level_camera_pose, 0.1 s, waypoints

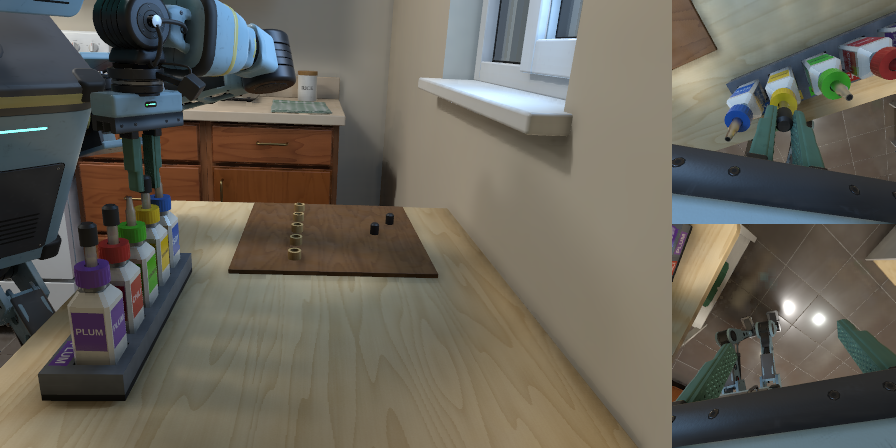R -540 112 454, 0 100 0, -60 0 -80, 110. L -259 188 712, 0 100 0, -53 0 -85, 17. Base. Camera 1153, 1 32 95, 100 -4 0
R365528363500600500440500420110 L435547428500600500447500415017 B500500500

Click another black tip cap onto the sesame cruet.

L435548428500600500447500415007
